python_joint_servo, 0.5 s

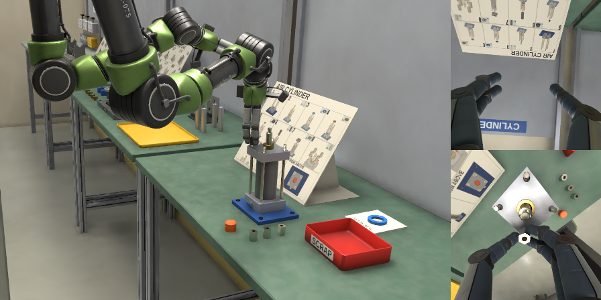R joints -25 14 92 18 -71 153, 548 37 199, 0 0 -100, -61 -79 0, 10, tips 0 -18 146, 12 10 147, -12 7 147. L joints -2 -4 122 -49 -62 -61, 616 278 374, 92 0 -40, 0 100 1, 80, tips 0 49 146, 12 -48 147, -12 -48 147. Torso joints 833. Base. Camera -93 -1102 569, 42 85 -30, 90 -43 4
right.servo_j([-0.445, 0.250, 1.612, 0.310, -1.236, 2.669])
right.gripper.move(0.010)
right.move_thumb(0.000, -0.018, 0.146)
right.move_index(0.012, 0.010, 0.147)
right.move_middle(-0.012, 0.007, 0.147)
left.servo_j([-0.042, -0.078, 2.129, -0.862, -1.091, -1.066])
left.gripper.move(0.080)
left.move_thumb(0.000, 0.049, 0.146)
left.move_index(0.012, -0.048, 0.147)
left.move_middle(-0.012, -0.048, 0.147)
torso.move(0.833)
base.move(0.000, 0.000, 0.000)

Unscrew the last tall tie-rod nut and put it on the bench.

right.servo_j([-0.444, 0.257, 1.633, 0.308, -1.261, 2.676])
right.gripper.move(0.000)
right.move_thumb(0.000, -0.011, 0.143)
right.move_index(0.012, 0.004, 0.145)
right.move_middle(-0.012, 0.002, 0.145)
